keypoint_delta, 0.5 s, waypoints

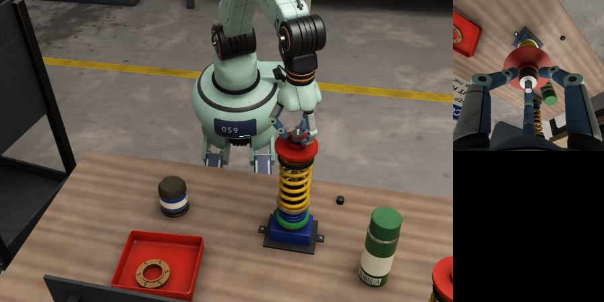R 132 740 916, 1 100 1, 100 -1 -5, 40, tips 0 -28 146, 25 14 146, -24 15 146. Base. Camera 1097, -3 65 76, 100 4 0

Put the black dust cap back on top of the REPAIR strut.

R501478500504501500495501500t500500500i500500500m500500500 B500500500
